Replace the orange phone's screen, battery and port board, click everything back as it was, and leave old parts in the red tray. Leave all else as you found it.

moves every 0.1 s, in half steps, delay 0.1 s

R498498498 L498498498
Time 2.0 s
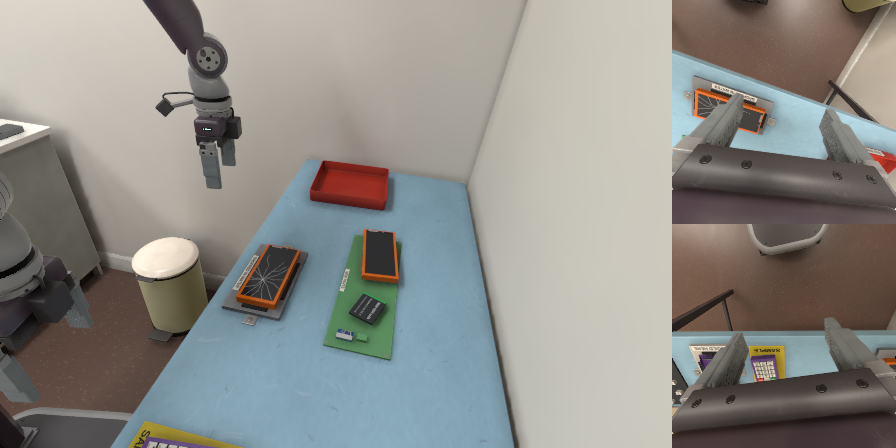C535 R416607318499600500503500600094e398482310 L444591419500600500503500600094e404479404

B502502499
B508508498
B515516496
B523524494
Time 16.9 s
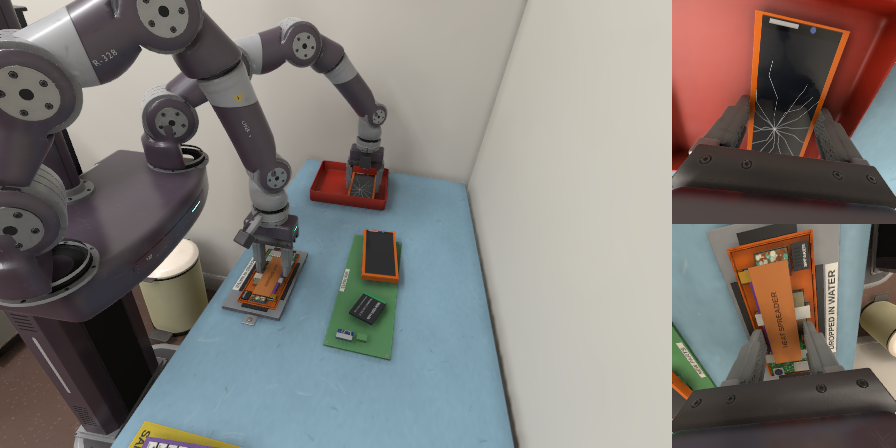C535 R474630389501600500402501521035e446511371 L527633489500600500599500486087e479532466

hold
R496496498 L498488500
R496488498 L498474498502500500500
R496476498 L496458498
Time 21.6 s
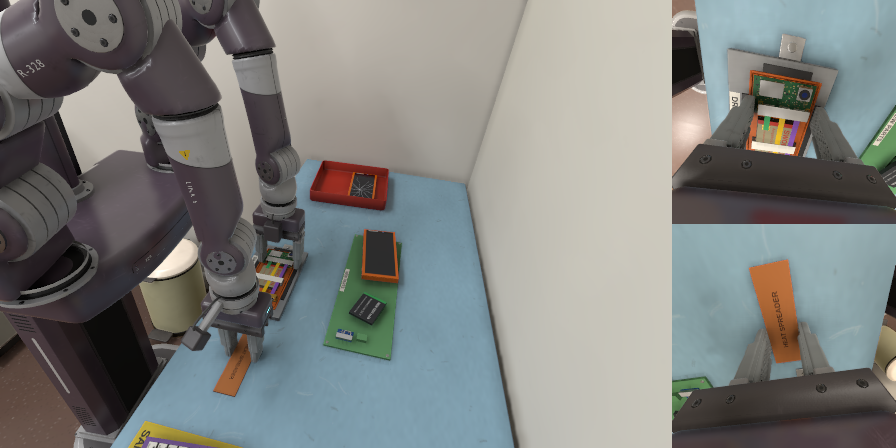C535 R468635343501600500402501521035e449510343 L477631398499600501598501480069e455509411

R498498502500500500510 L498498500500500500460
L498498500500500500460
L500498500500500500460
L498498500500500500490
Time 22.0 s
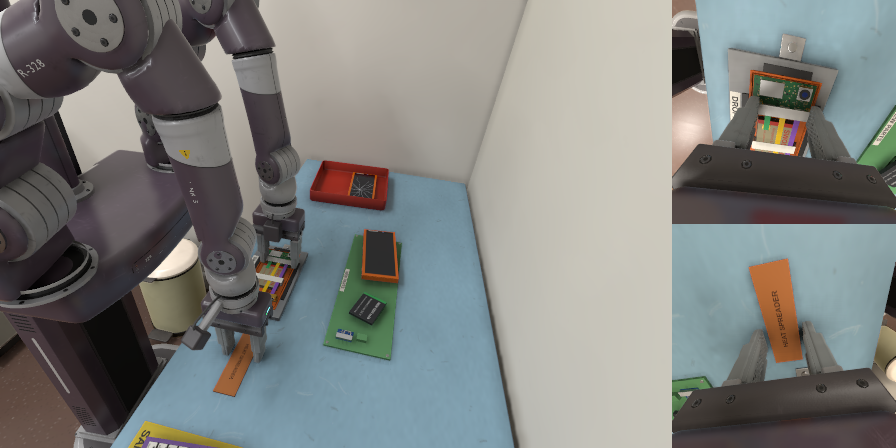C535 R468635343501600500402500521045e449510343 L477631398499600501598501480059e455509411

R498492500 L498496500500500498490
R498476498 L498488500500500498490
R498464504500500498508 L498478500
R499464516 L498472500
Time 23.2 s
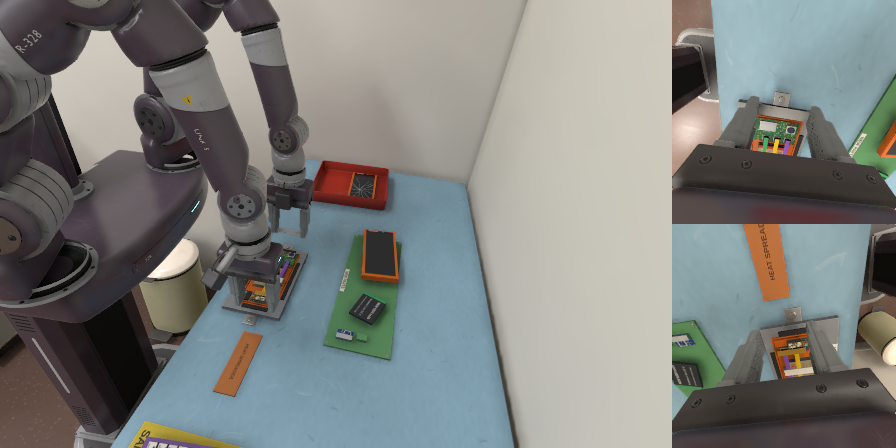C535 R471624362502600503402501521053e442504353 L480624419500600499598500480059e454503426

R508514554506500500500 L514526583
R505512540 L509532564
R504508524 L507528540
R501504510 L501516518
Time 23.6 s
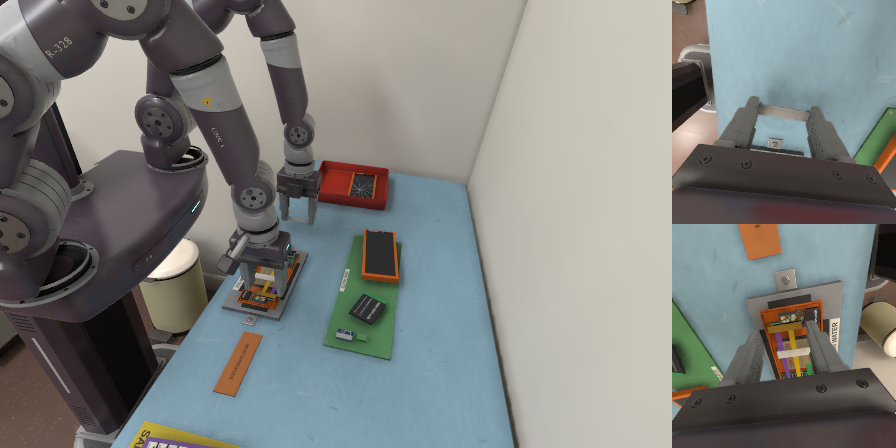C535 R473627373502600506402501521053e444506359 L484629436499600499598501480059e459506436

hold
hold
hold
hold
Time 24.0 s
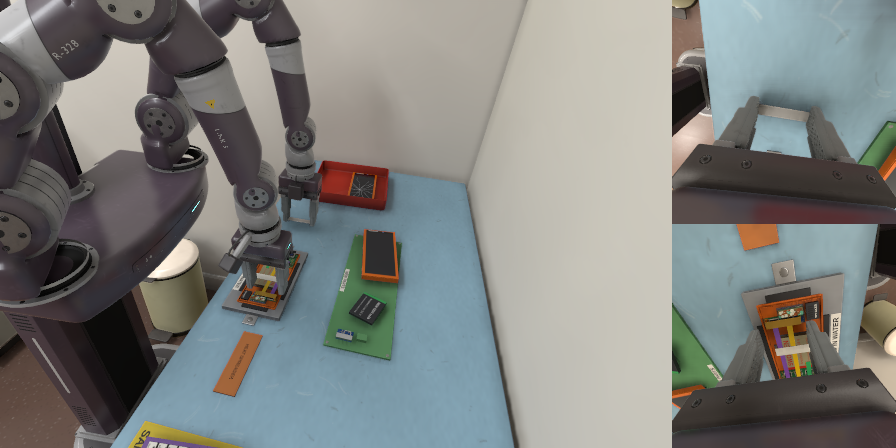C535 R473628375502600507402501521053e444507360 L484631438500600500598500480059e461508437

hold
R498498498
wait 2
R498506500 L498508498
R498512500 L498516498
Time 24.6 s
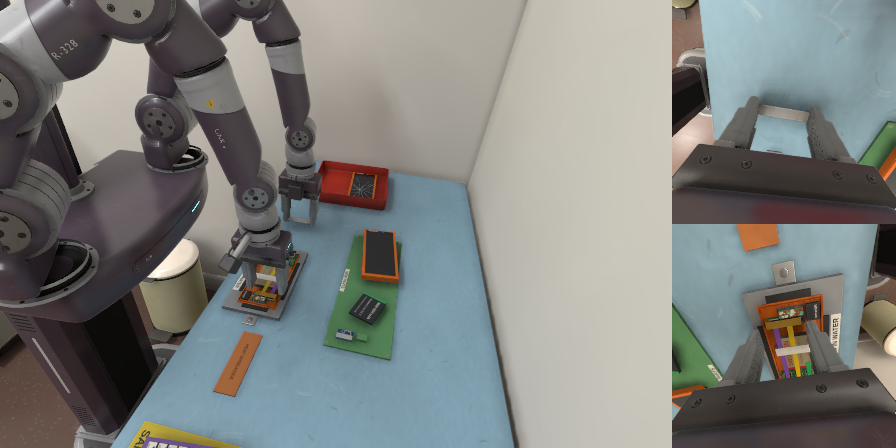C535 R473628374502600507402501521053e444507360 L484631438500600500598501480059e461508437

R498514500 L500516498
R498514498 L500512498
hold
hold
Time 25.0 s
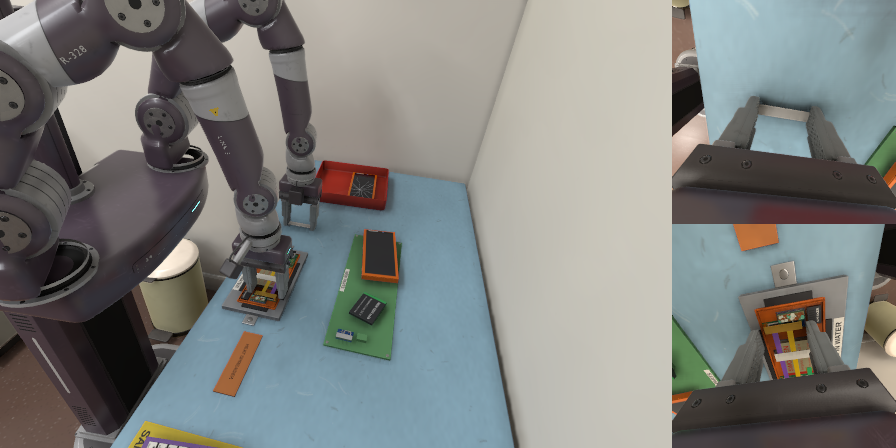C535 R473631374502600507402501521053e446509361 L484635438499600500598501480059e464511437

hold
R498500500 L498498500
hold
hold
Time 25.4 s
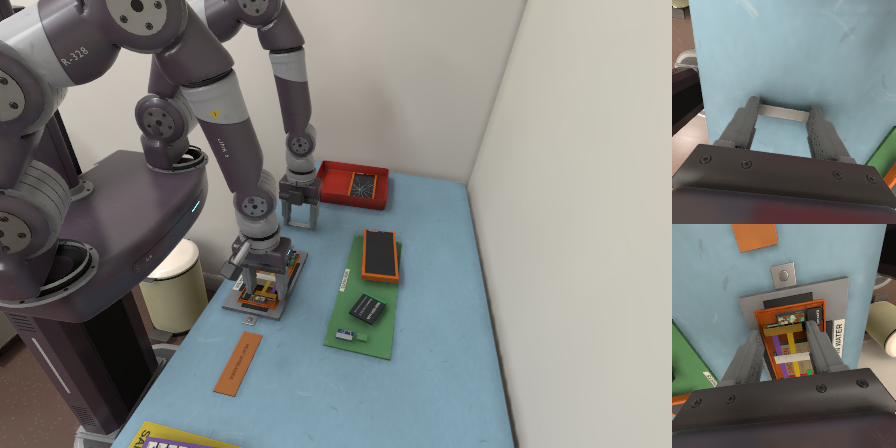C535 R473631374502600507402501521053e447510361 L484635438500600500598501480059e464511437

hold
R498498500500500500460 L498498498500500500510
R498498500500500500460
R500498500500500500460
R498498498500500500490
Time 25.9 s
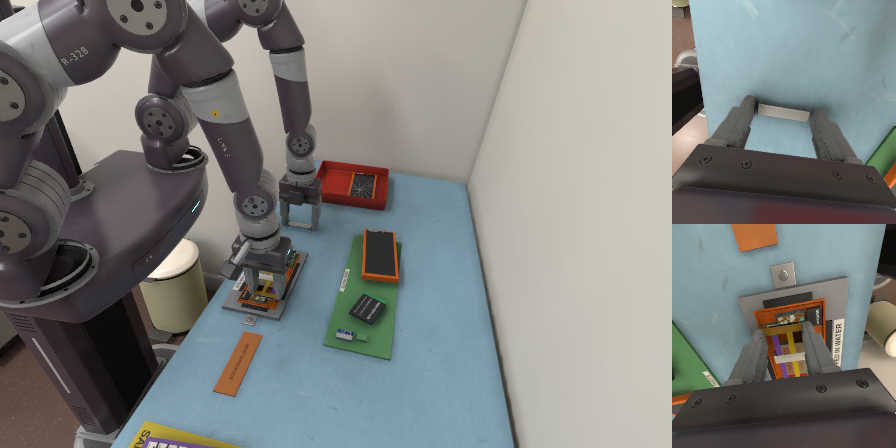C535 R473631374502600507402501521043e446509361 L484635438499600500598501480069e464511437

R498496498502500500490 L498492500
R498488498500500500490 L498476500
R498478498 L495462490
R498472500 L492458471500500498500
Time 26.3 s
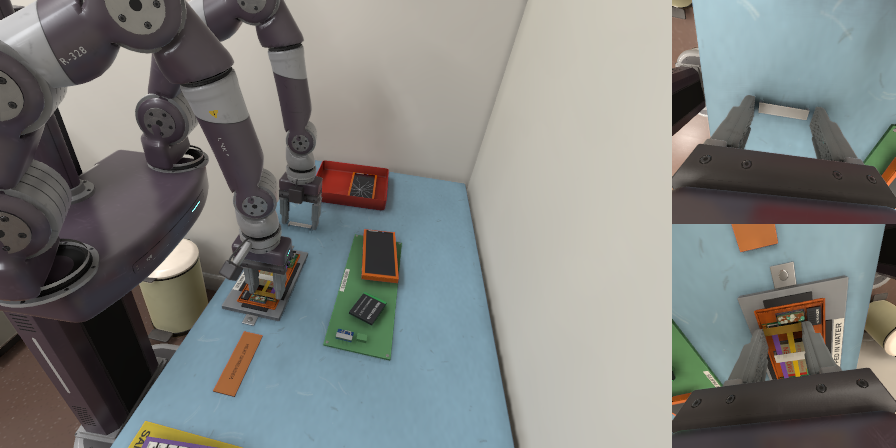C535 R473630374502600507402500521043e446509360 L484632438499600500598501480069e462509437

R505472492 L486464447
R518480473 L480474421
R539490451 L479482401
R559494428 L478490395
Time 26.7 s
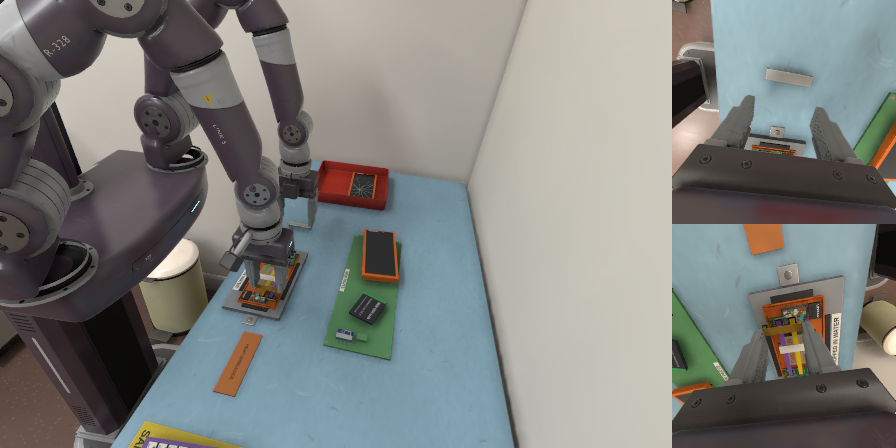C535 R475625372502600507402500521043e444506358 L482625428500600501598500480069e455503430

R574494412500500498500 L476496395
R575496406 L474500396
R576502408 L475504398
R576512408 L475508398
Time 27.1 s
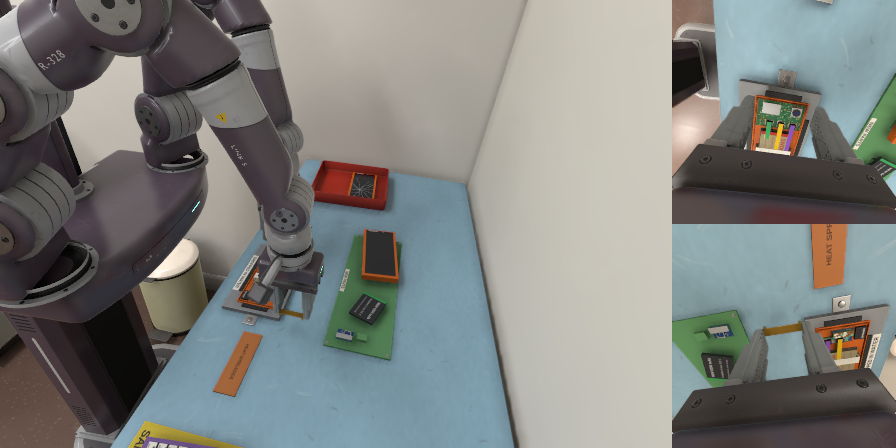C535 R489624355502600508402500521043e450508347 L477624406500600501598500480069e451503418

R564522419 L478514411
R548530440 L483518433
R531530464 L489516459
R515518485 L495508482
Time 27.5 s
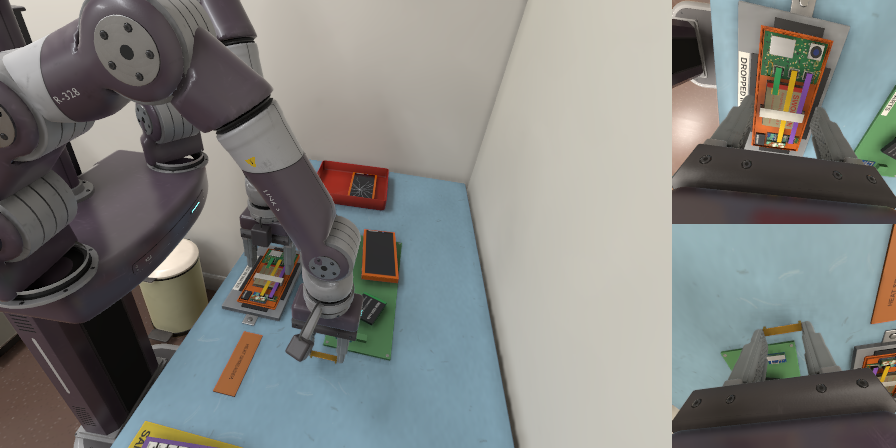C535 R503629338501600508402500521043e459516338 L473627387500600501598500480069e449507406

hold
hold
hold
hold
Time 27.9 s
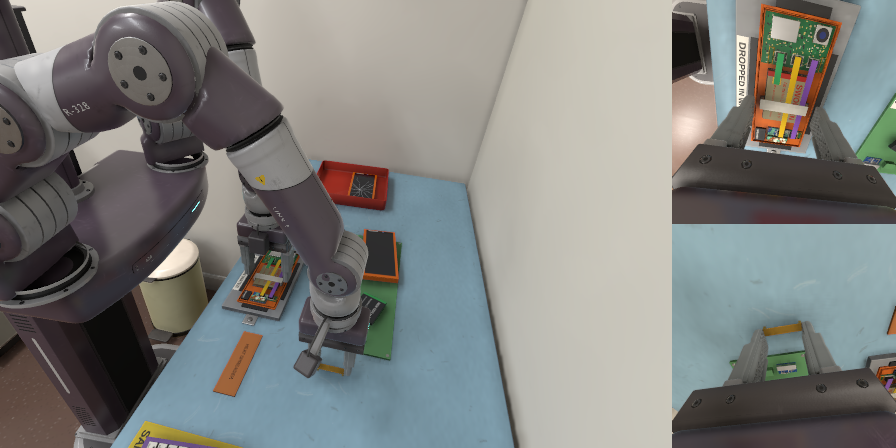C535 R505631336502600507402501521043e461519337 L473628385500600500598500480069e450508404

hold
R498498502
R498498504
hold
L498498500
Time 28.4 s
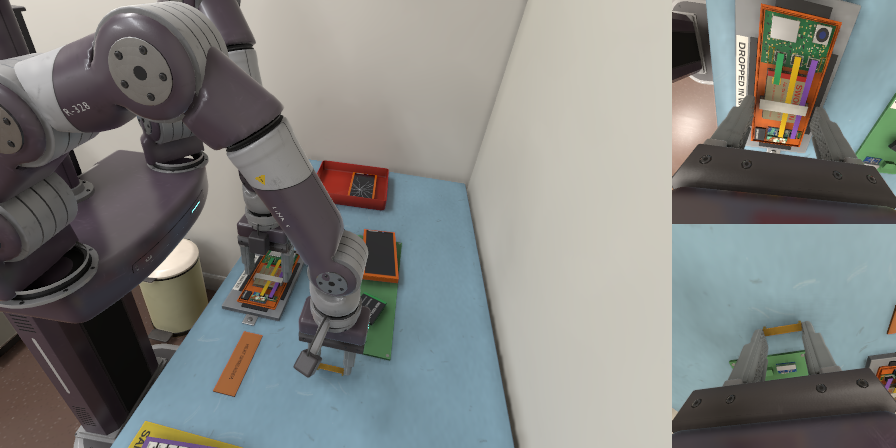C535 R505631336502600507402501521043e461519337 L473628385500600500598500480069e450508404

hold
hold
R498504500 L498504502
R496514502 L498510502
R498516502498500500500 L500512500
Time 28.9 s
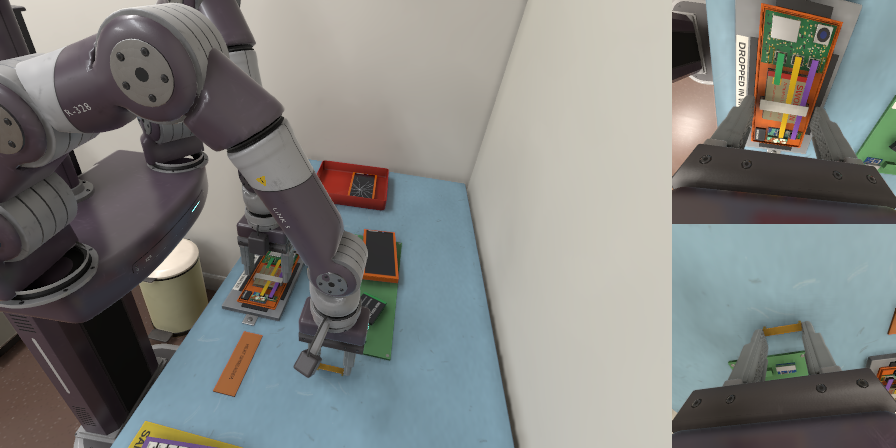C535 R505632337502600507402501521043e461519337 L473629385500600500598500480069e450508404

R500512502 L500512500
R498506500 L498510502
hold
hold
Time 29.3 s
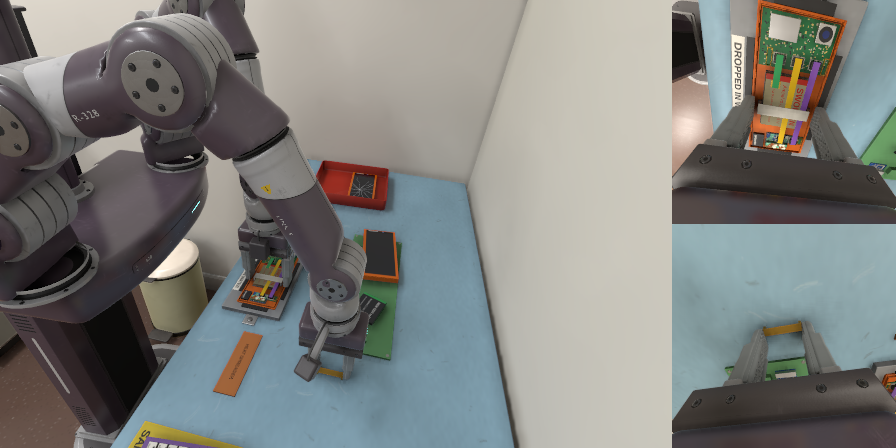C535 R505635337502600506402501521043e463521337 L473631385500600500598500480069e451510403

hold
R498500502
R500502502
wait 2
R498498500500500500500
hold
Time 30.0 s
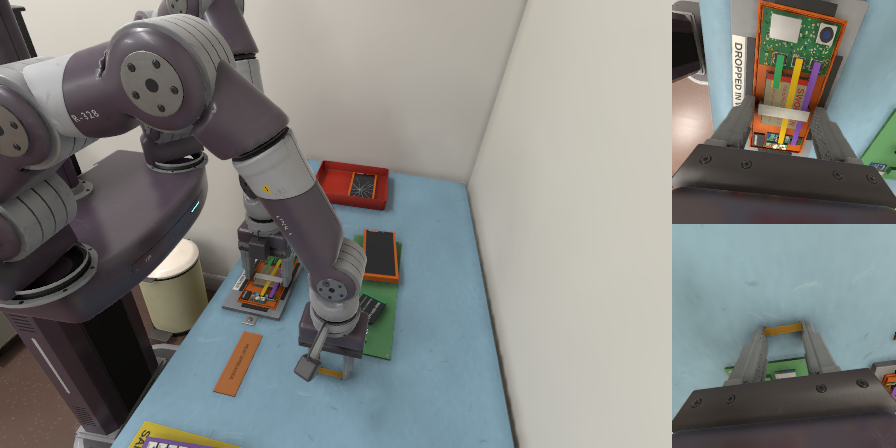C535 R505635337502600506402500521043e463521337 L473631385500600500598500480069e451510403

hold
hold
R498498502500500500510 L498498500500500500460
L498498500500500500460
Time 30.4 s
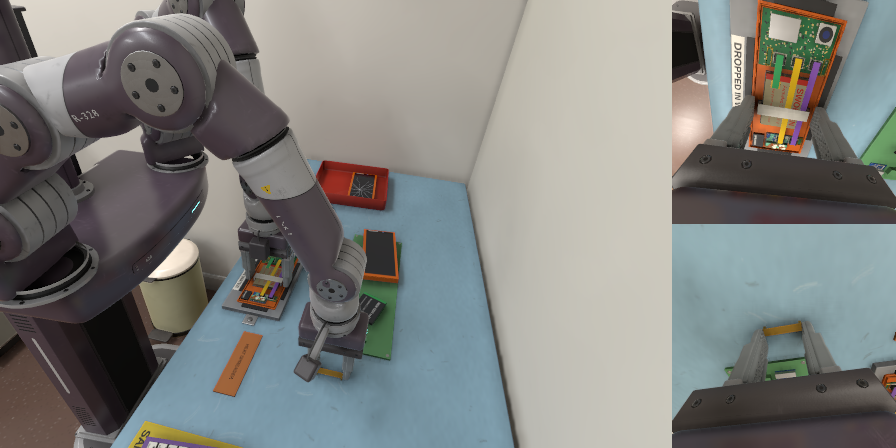C535 R505635337502600506402500521043e463521337 L473631385500600500598500480069e451510403

L500498500500500500490
L500498500500500500490
R500492500 L500496500500500500490
R500474500 L500488500
R494460506500500498460 L500478500
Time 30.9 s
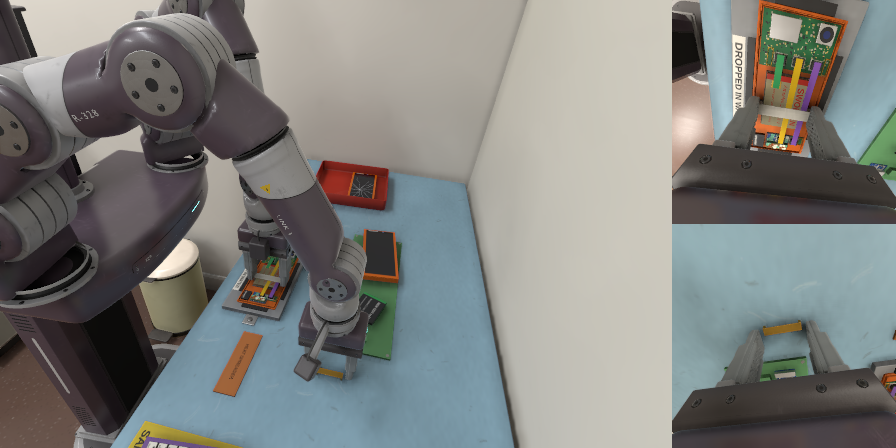C535 R505634337502600506402500521053e463521337 L473631385500600501598500480059e451510403

R482460521496500500460 L498472502
R467466539490500503465 L499472510
R454474555486500503500 L502480530
R447480568484500503500 L510488553
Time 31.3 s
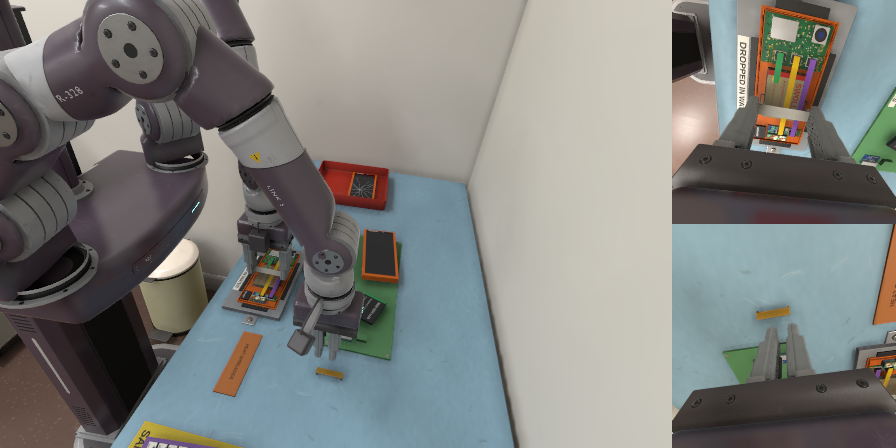C535 R502626341502600503402501521010e458514341 L473626385500600501598500480059e449507406

R441490572482500505500 L516492579
R441498572482500505500 L521492595
R441500572482500505500 L519496603
R443502570484500505500 L519504603
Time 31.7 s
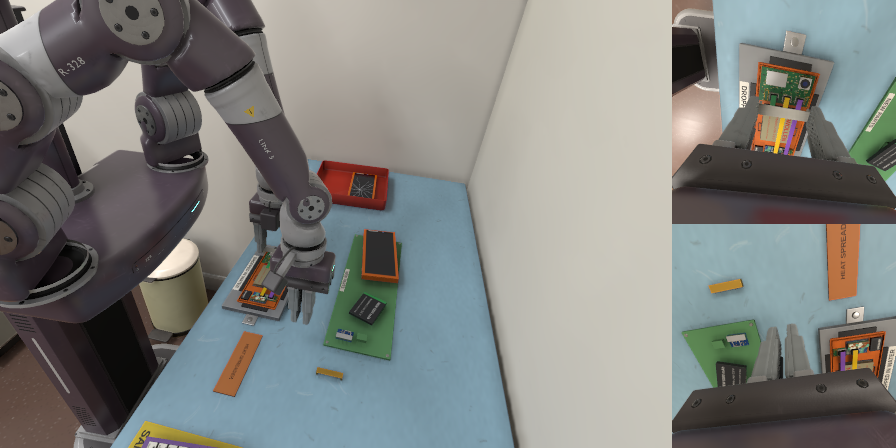C535 R490624355499599490402501521010e451510353 L476624400499600499598500480059e451504415

R443508570484500505500 L519514599
R448514562486500505500 L518524587
R461516545490500503500 L513530565
R476512528494500502500 L507526542
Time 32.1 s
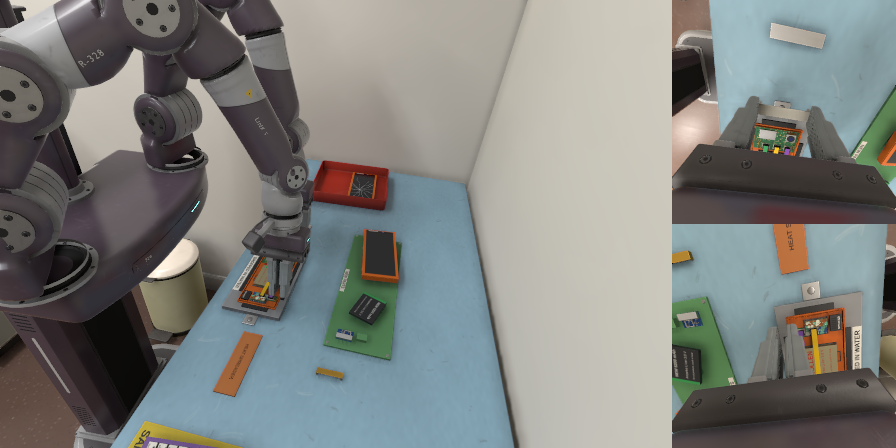C535 R478626370497597477402501520010e447511366 L480627421499600499598501480059e456505427

R489506511 L501514518
L498504504
hold
hold
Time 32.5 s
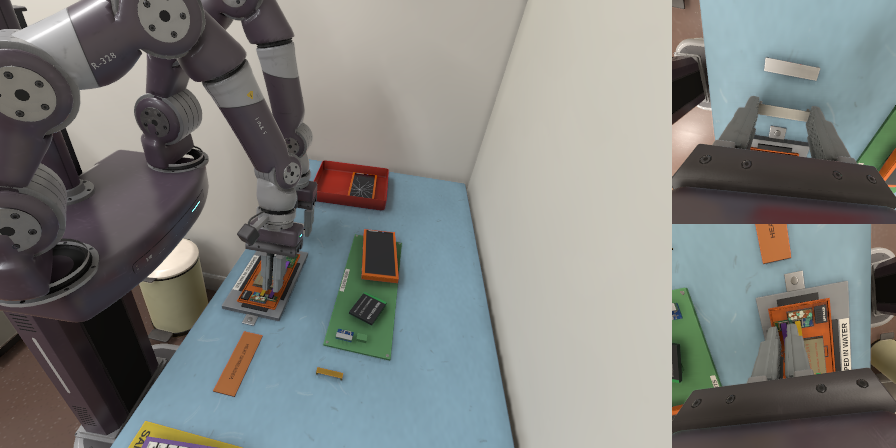C535 R476627373496597475402501520010e447512370 L482631426500600500598500480059e459507429

R498498500
hold
R498504500 L498506498
R500510500 L498514498
